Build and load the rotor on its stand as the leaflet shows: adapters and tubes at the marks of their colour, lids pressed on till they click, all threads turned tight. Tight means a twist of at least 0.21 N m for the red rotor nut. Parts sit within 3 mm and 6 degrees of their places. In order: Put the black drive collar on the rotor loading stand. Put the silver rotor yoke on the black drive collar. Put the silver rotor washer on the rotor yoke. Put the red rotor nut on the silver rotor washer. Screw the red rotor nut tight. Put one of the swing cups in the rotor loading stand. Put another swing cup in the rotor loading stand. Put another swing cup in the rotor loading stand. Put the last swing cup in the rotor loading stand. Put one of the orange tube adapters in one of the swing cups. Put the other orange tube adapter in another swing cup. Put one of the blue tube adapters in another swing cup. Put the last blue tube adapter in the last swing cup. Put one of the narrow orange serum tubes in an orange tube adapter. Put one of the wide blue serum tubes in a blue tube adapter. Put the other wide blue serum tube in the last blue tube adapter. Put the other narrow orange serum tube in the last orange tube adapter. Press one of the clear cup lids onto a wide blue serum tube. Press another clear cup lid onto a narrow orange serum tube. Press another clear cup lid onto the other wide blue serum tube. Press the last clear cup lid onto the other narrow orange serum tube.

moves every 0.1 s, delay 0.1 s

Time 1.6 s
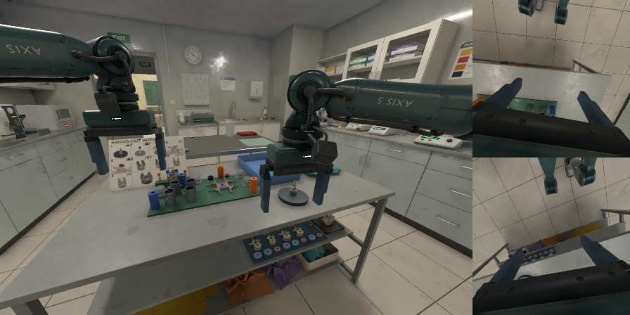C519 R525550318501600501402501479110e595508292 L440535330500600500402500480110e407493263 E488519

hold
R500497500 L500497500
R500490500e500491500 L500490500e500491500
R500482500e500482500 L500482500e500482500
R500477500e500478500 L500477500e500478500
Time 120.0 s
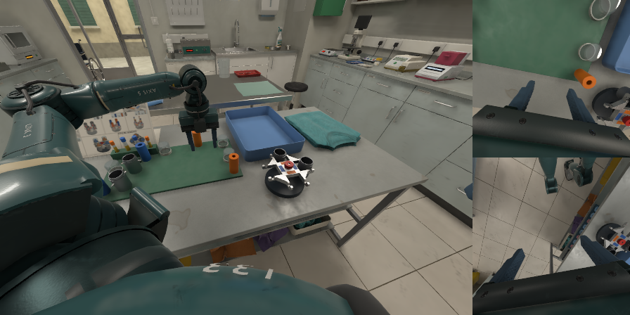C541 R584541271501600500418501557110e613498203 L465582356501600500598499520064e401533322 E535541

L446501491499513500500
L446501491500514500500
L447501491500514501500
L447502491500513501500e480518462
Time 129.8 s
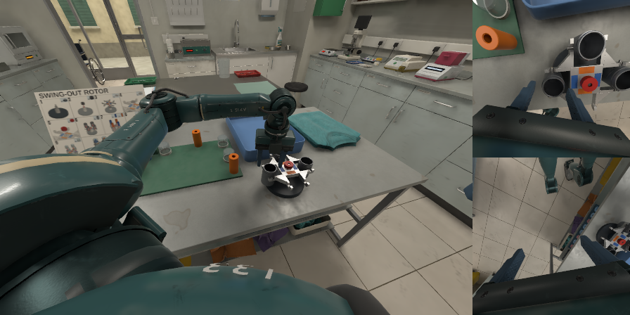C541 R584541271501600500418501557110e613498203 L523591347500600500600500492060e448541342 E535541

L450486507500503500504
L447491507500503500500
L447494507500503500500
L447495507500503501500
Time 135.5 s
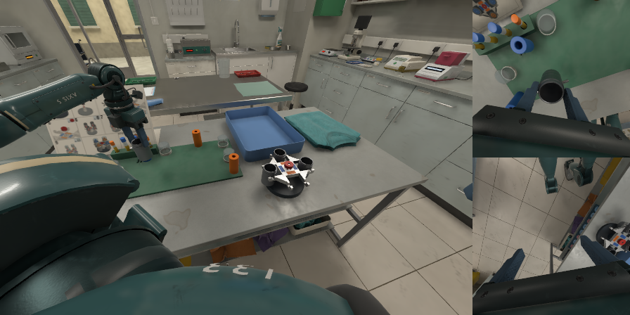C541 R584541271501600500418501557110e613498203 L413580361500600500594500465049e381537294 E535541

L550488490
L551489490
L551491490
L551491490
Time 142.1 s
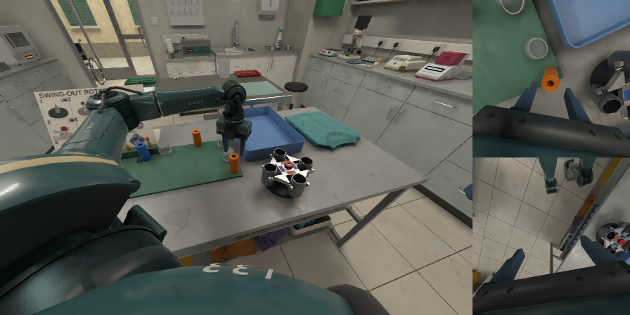C541 R584541271501600500418501557110e613498203 L494594364500600500593500462053e424540337 E535541

L500500500500500500500
hold
L501500500
L500505501
L499511502499500500500
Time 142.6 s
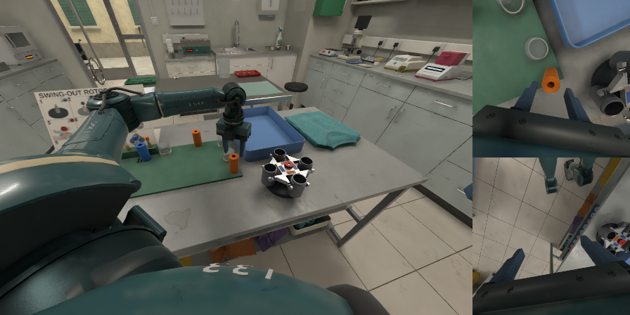C541 R584541271501600500418501557110e613498203 L494594365500600500593500462053e424540337 E535541

L499513502
L500511500
L501507500
L500504500
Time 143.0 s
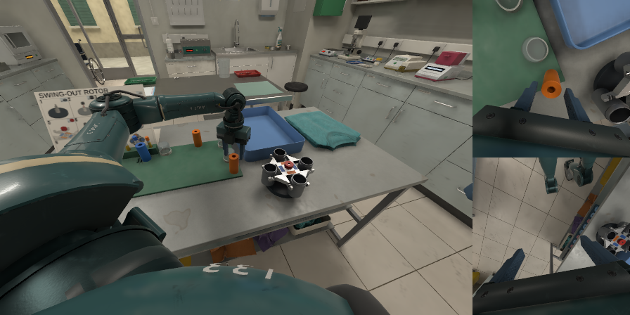C541 R584541271501600500418501557110e613498203 L494598365500600499593500462053e424542337 E535541

L500502500
hold
L500500500500500500460
L500500500500500500460
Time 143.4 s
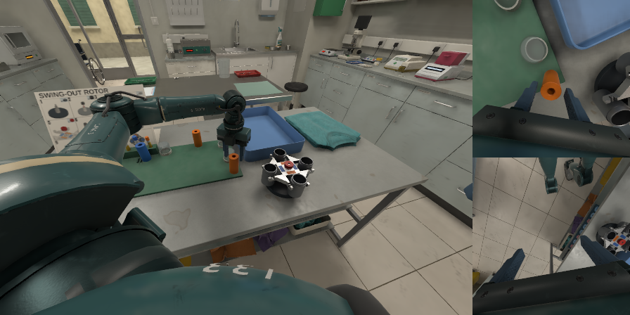C541 R584541271501600500418501557110e613498203 L494600365500600499593500462053e424542337 E535541

L500500500500500500460
L500501500500500500460
L500501500500500500490
L500501500500500500490
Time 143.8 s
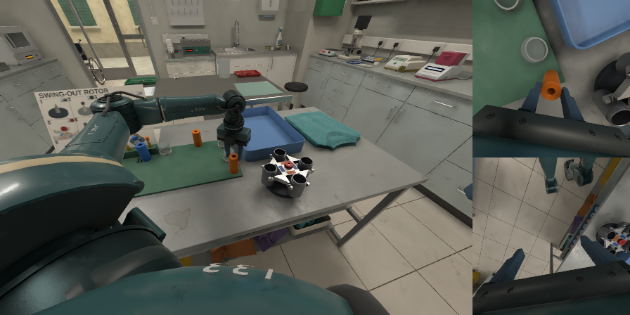C541 R584541271501600500418501557110e613498203 L494600365500600499593500462038e424542337 E535541

L500501500500500500490
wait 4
L500491500
L500481500
L503467500
L507458500
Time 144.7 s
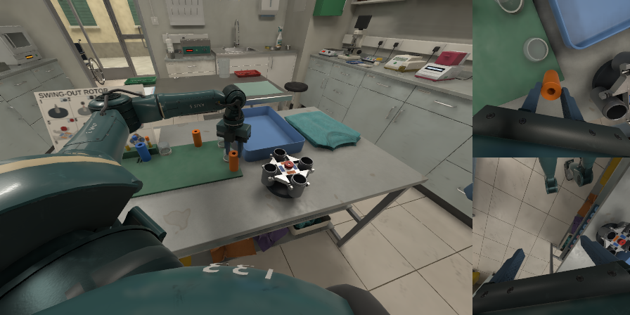C541 R584541271501600500418501557110e613498203 L494596365500600499593500462038e424541337 E535541

L514454501
L521455502e524480507
L529460503
L535466503
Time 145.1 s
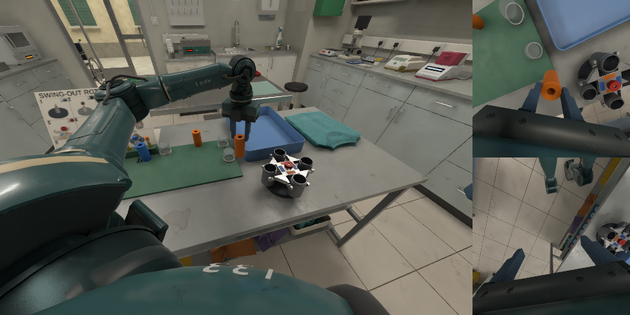C541 R584541271501600500418501557110e613498203 L501575366500600499593500462038e430535339 E535541

L541473503
L546478504500500500500
L548486504
L549493504
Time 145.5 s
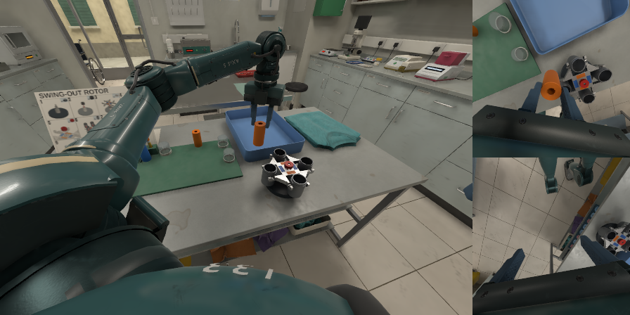C541 R584541271501600500418501557110e613498203 L519565367500600499593500462038e448528341 E535541

L547504504
L541513503
L525519502
L510520501
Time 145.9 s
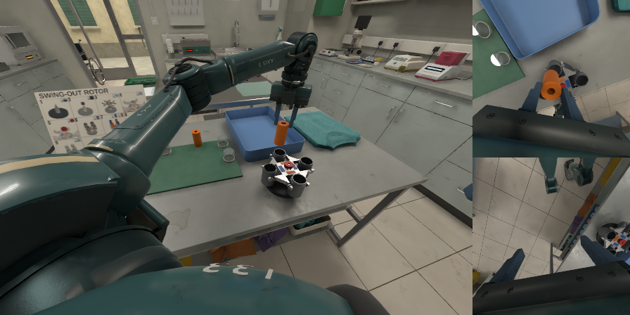C541 R584541271501600500418501557110e613498203 L538567369499600499593500462038e469527339 E535541

L502513501
hold
hold
L499500500
L499502500
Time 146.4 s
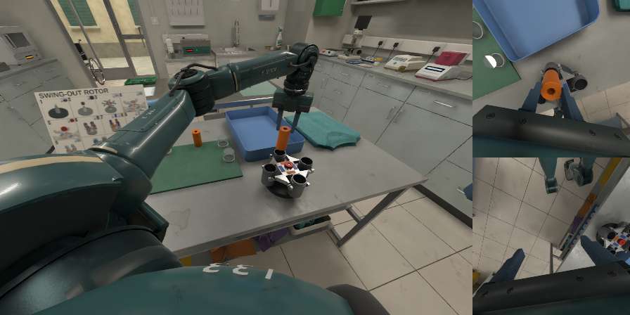C541 R584541271501600500418501557110e613498203 L539571369500600499593500462038e471529339 E535541

L500509500
L500516500
L500520500
L499522500
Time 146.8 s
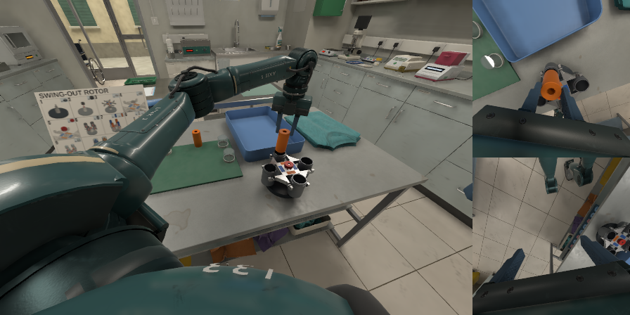C541 R584541271501600500418501557110e613498203 L539575369500600499593500462038e471531339 E535541

L500522500
L500523499
L500522500
L499523500
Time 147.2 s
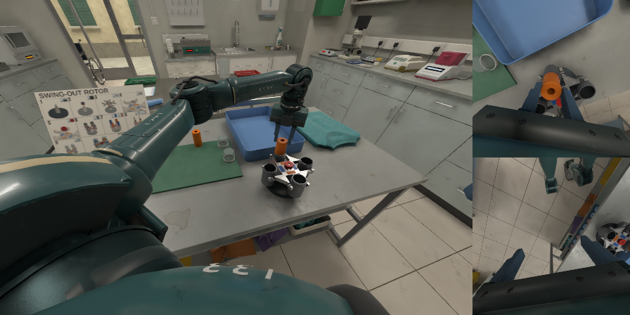C541 R584541271501600500418501557110e613498203 L539585369500600499593500462038e470536340 E535541

L500521500
L500518499
L500510500
hold
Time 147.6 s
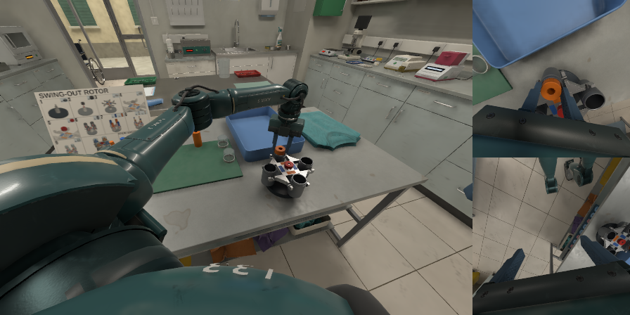C541 R584541271501600500418501557110e613498203 L539594369500600499593500462038e469540340 E535541

L500501500
hold
L500501500500500500511
hold
hold
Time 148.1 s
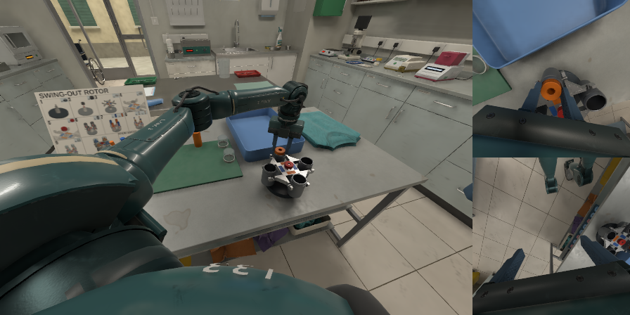C541 R584541271501600500418501557110e613498203 L539594369500600499593500462040e469541340 E535541

hold
hold
hold
L500490500
L496480502
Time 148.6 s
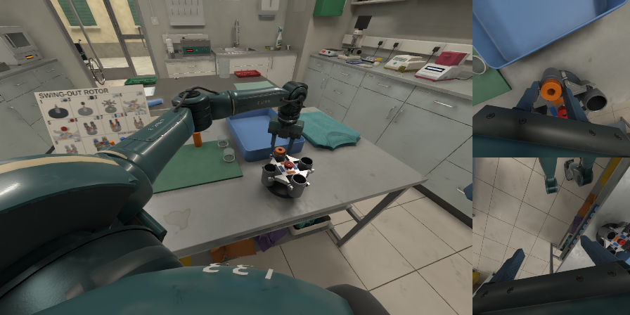C541 R584541271501600500418501557110e613498203 L539595369500600499593500462049e469541340 E535541

L483476508
L468478515
L457483520
L454488522500500500504
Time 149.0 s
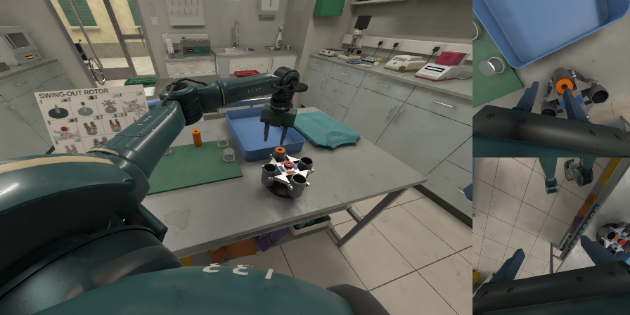C541 R584541271501600500418501557110e613498203 L529585373500600499593500462049e463537341 E535541

L453492522
L453495522
L452497522
L451498523
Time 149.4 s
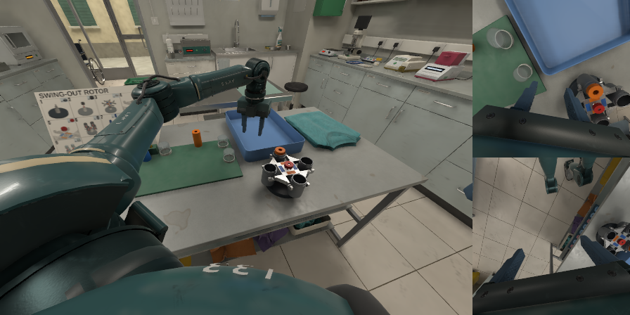C541 R584541271501600500418501557110e613498203 L512582381500600499593499462053e448535342 E535541

L452499523
L451500523
L451501522
L452502522
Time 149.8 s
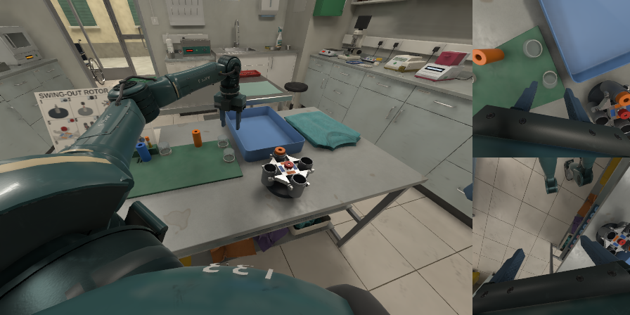C541 R584541271501600500418501557110e613498203 L488581392500600499593499462053e436536340 E535541

L452504522
L453505522
L452507522
L453509522
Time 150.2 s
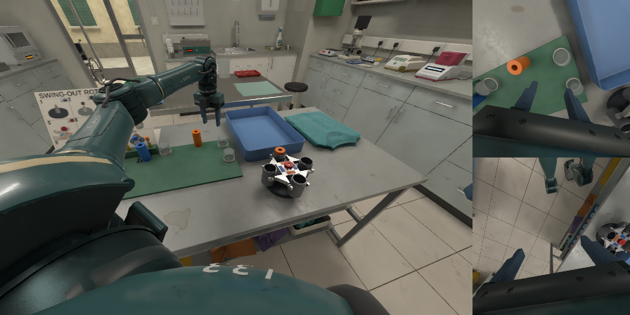C541 R584541271501600500418501557110e613498203 L467583402501600499593499462053e429536338 E535541

L455514521
L461518518
L475521511
L490521505
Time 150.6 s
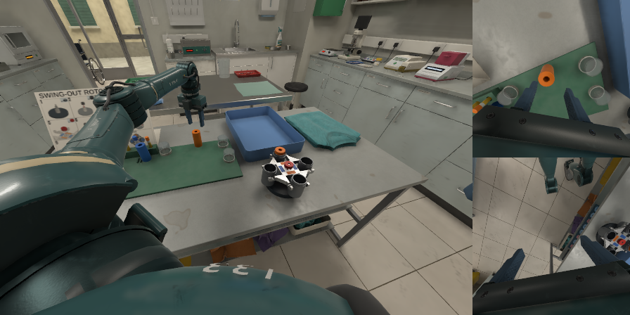C541 R584541271501600500418501557110e613498203 L451588409501600499593499462053e428538338 E535541

L498513502
hold
hold
hold
L501505500
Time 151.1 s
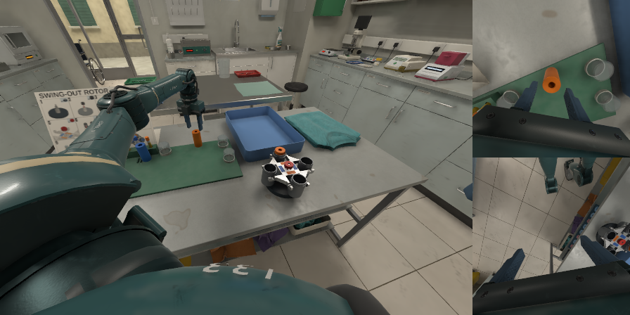C541 R584541271501600500418501557110e613498203 L448594411500600500593500462053e428540338 E535541

L502511500
L501513500
L500511501
L500507500501500500500
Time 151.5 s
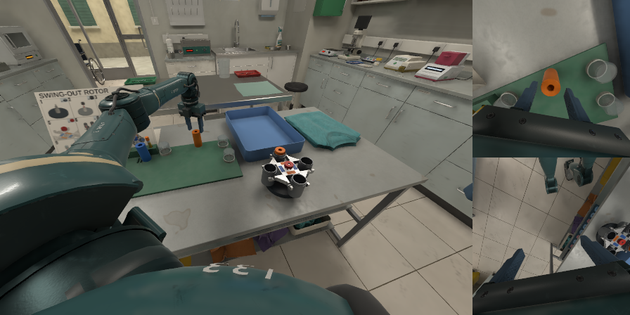C541 R584541271501600500418501557110e613498203 L448598411500600500593500462053e429542338 E535541

L501505500
hold
hold
hold
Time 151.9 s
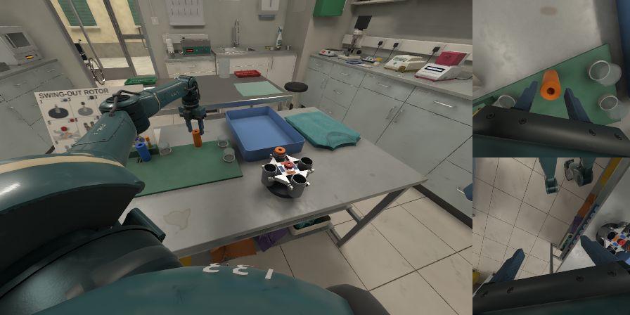C541 R584541271501600500418501557110e613498203 L448600411500600500593500462053e428543338 E535541

L500500500500500500460
L500500500500500500460
L500500500500500500460
L500500500500500500460
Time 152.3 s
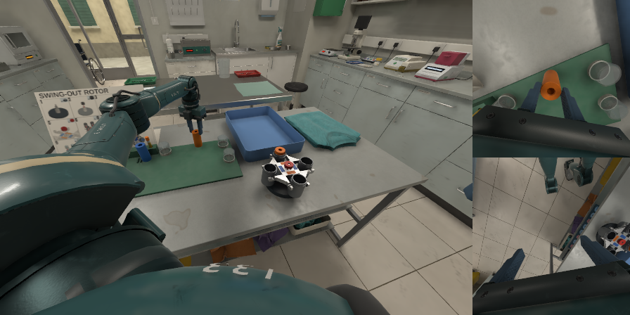C541 R584541271501600500418501557110e613498203 L448600411500600500593500462038e428543338 E535541

hold
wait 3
L500490500
L501478499
L506465495
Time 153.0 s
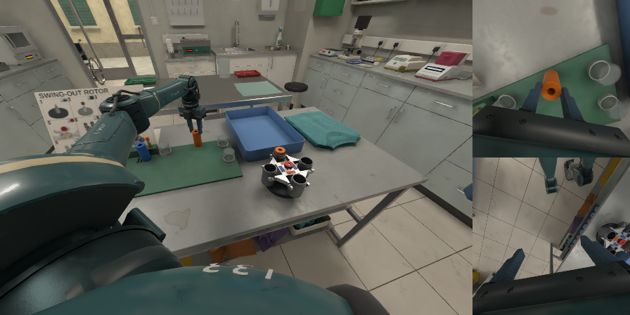C541 R584541271501600500418501557110e613498203 L448600411500600500593500462038e428542338 E535541

L513458490e494481498
L521458484
L528463478
L534468474
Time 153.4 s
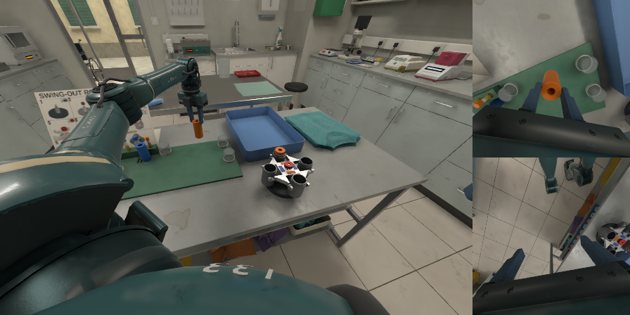C541 R584541271501600500418501557110e613498203 L454582407500600501593500462038e425535337 E535541

L537473471
L539478470
L540481469
L541484468
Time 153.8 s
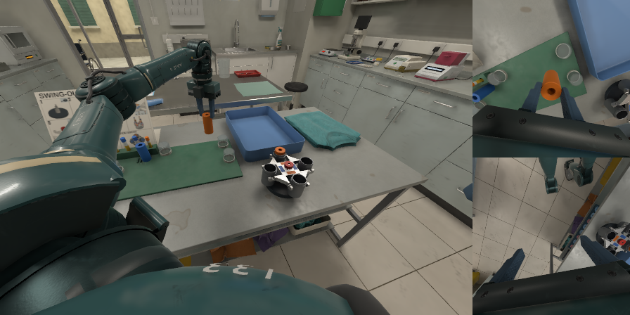C541 R584541271501600500418501557110e613498203 L469570395500600501593501462038e424532336 E535541

L542486468
L542488468e514492504
L542490467
L542492467
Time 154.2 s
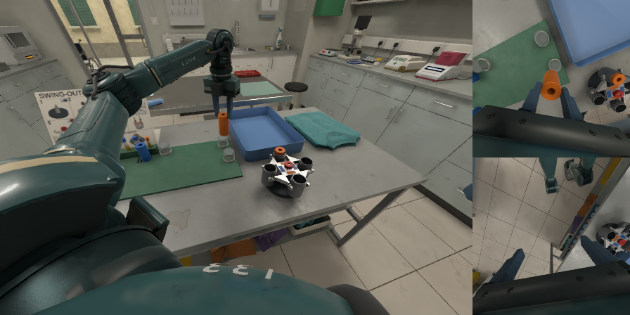C541 R584541271501600500418501557110e613498203 L487564381500600501593500462038e428530338 E535541

L542493467
L542495468
L543496467
L543497467e530494503
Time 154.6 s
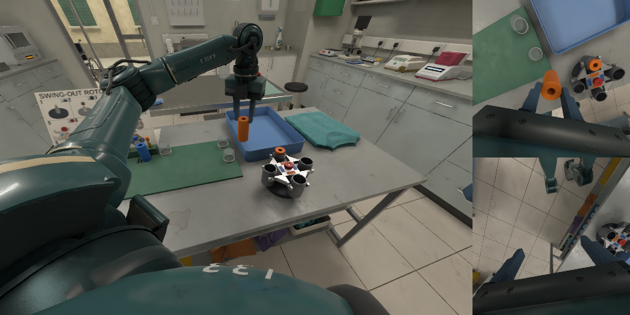C541 R584542271501600500418501557110e613498203 L505562367500600500593500462038e438528340 E535541

L543498467e529486500
L542500467e530484498
L542501467
L542503467
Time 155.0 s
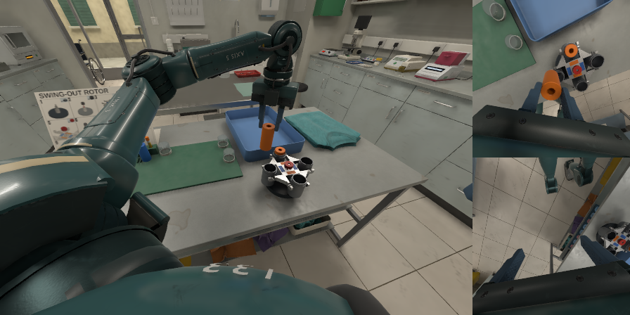C541 R584541271501600500418501557110e613498203 L523561353499600500593501462038e451523340 E535541

L541506468499500499500
L540511468
L536514472
L524518482
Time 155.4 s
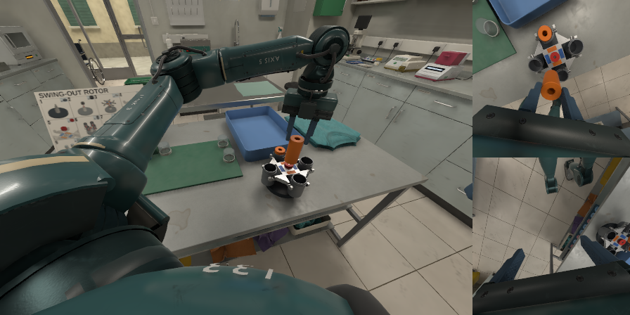C541 R584541271501600500418501557110e613498203 L541563339500600499593500462038e467522339 E535541

L510520492
L502513498
hold
L500500500
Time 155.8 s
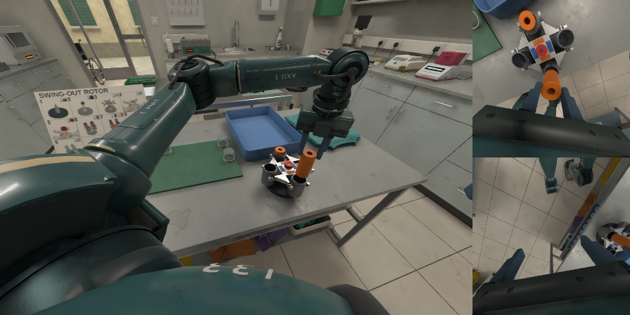C541 R584541271501600500418501557110e613498203 L547570334500600499593500462038e473525338 E535541

hold
L500501500
L500508501
L501517501
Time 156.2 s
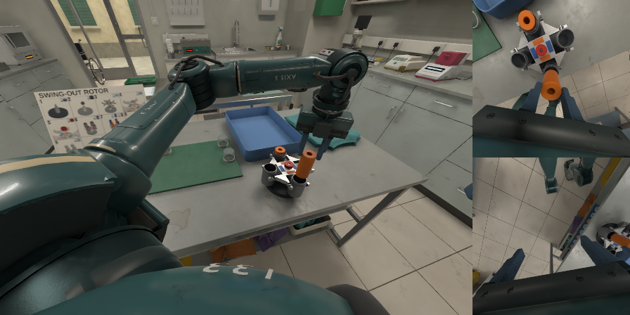C541 R584541271501600500418501557110e613498203 L548571334500600499593500462038e473525338 E535541

L501522501
L500523501
L499522500
L499523500
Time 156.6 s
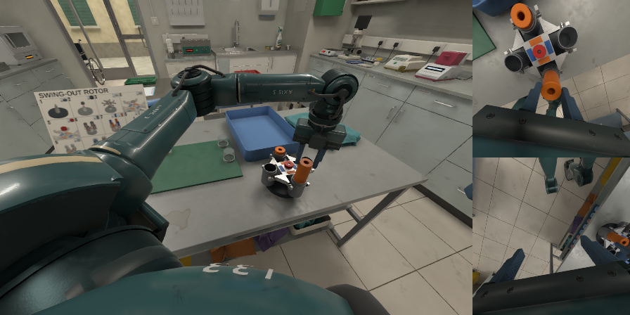C541 R584541271501600500418501557110e613498203 L548580334500600499593500462038e473529339 E535541

L500523500
L500523500
L500521500
L500519499
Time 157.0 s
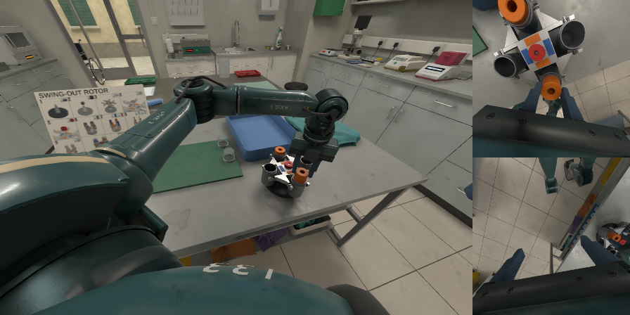C541 R584541271501600500418501557110e613498203 L548590334500600499593500462038e472534339 E535541

L500511500
hold
L500501500
hold
L500501500501500500511
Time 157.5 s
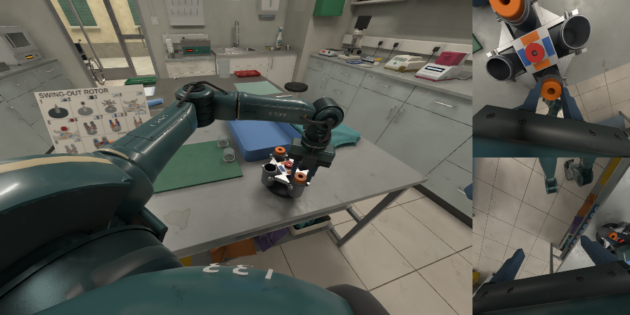C541 R584541271501600500418501557110e613498203 L548594334500600499593499463038e472537339 E535541

hold
hold
hold
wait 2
L499489500
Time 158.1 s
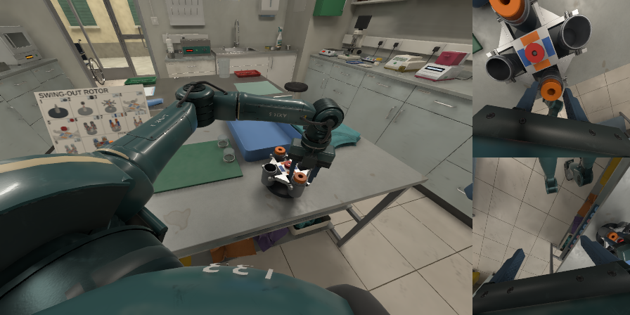C541 R584541271501600500418501557110e613498203 L548594334500600500593500463049e472536339 E535541

L496479502
L482475506500499500500
L466477511499498500500
L454482516499498500500
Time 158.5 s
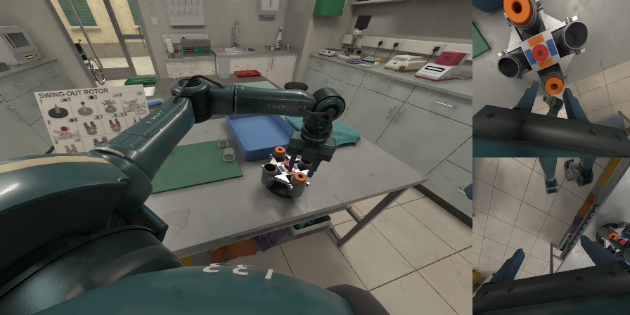C541 R584541271501600500418501557110e613498203 L546589334500600500593500463049e469533340 E535541

L451487517500498500504
L450491517500497501500
L449493517500497501500e451496497
L448494517500498501500
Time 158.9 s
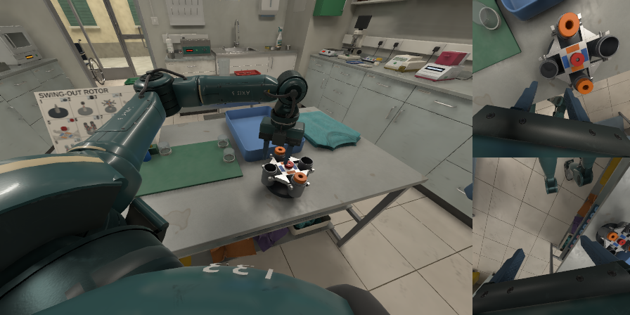C541 R584541271501600500418501557110e613498203 L524581342501600500594499466053e448531342 E535541

L449495516500498501500
L449496517500497500500
L449497518500497500500
L448497518
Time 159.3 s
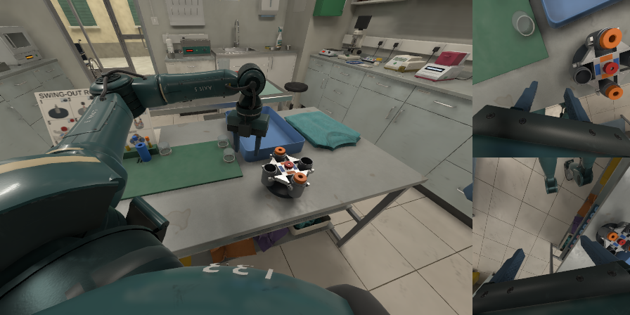C541 R584541271501600500418501557110e613498203 L504579348500600500595500469053e427532338 E535541

L448497517499498501500
L449498517499497501500
L449499517500497500500
L449500517500498500500
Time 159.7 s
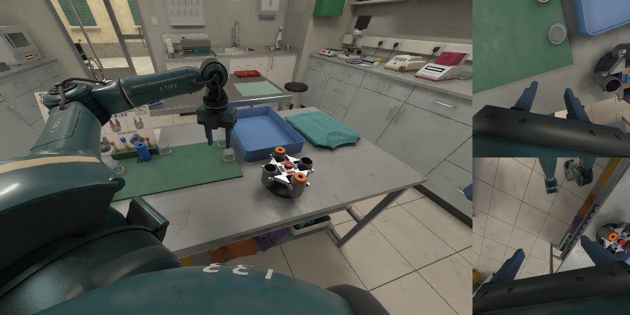C541 R584541271501600500418501557110e613498203 L479578357500600499596500473053e410534329 E535541

L449500517500498501500
L449501517500497501500
L448501517500497500500
L448501517500498500500
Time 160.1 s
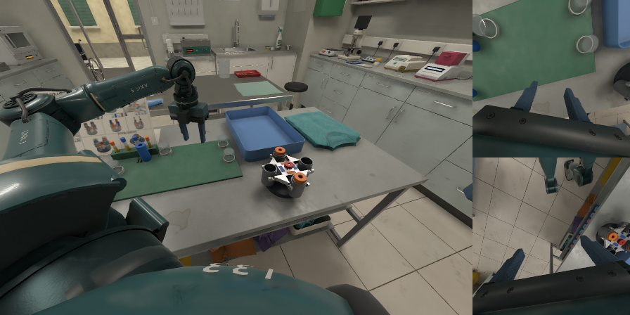C541 R584541271501600500418501557110e613498203 L457578364500600500597500477053e398536319 E535541

L448501517500498501500
L449502517500497501500
L449503517
L448504517501497500500
